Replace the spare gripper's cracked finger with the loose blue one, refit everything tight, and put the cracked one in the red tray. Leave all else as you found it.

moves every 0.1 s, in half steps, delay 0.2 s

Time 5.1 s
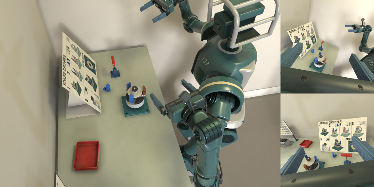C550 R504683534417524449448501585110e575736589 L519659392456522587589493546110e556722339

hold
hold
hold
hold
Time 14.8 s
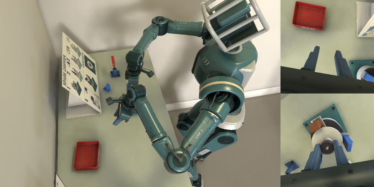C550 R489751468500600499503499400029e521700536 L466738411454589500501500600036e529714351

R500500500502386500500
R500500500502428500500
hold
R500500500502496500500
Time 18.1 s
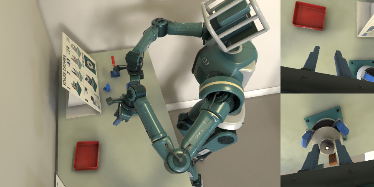C550 R489751468500600500498500600038e521703535 L466738411454589500501500600036e529714351

R500500500500616502500
R500500500500618502500
R500500500500618500500
R500500500500608500479
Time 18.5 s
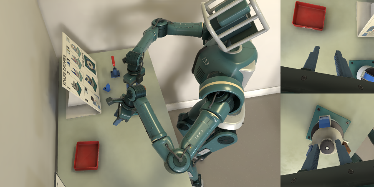C550 R489751468500600500574500568038e521703535 L466738411454589500501500600036e529714351

R500500500500570500500
hold
hold
R500500500500492500500
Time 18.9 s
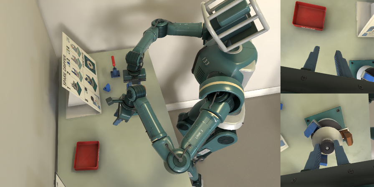C550 R489751468500600500599500511029e521704535 L466738411454589500500500600036e529714351

R500500500500452500500
R500500500500410500500
R500500500500388498500
R500500500500384498500
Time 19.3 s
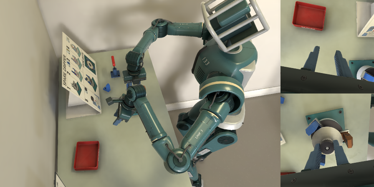C550 R489751468500600500594500533029e521703535 L466738411454589500501500600036e529714351

R500500500502384498500
R500500500502384498500
R500500500502384498500
R500500500502384498500
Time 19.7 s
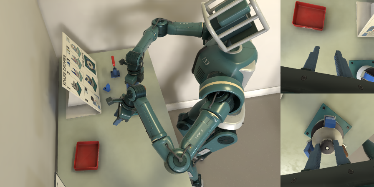C550 R489751468500600500538501592029e521702536 L466738411454589500501500600036e529714351

R500500500502384500500
R500500500502382500500
R500500500502382500500
R500500500502382500500
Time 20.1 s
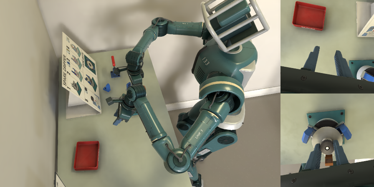C550 R489751468500600499457501590029e521702536 L466738411454589500501500600036e529714351

R500500500502384500500
R500500500502384500500
R500500500502384500500
R500498500502382500500
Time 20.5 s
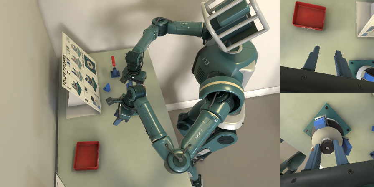C550 R489751468500600499404501527029e521701536 L466738411454589500501500600036e529714351

R500498500502382500500
R500498500502384502500
R500498500502384502500
R500498500502384500500
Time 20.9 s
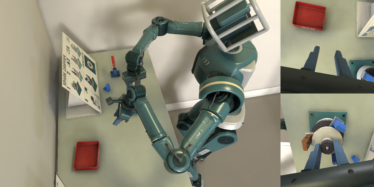C550 R489751468501600499416500445029e521701536 L466738411454589500501500600036e529714351

R500498500502382500500
R500498500502384500500
R500498500502384500500
R500498500502384500500
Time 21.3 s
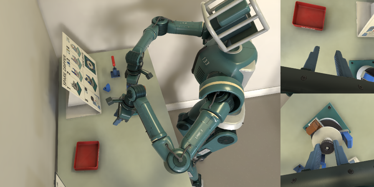C550 R489751468500600500485500401029e521700536 L466738411454589500501500600036e529714351

R500498500502384500500
R500498500502390500500
R500498500502430500500
hold
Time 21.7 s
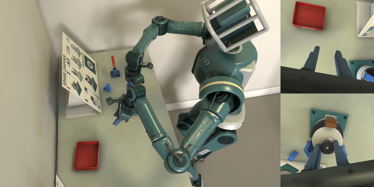C550 R489751468500600500563500423029e521700536 L466738411454589500501500600036e529714351

hold
hold
R500498500502500500510
R500498500502500500509
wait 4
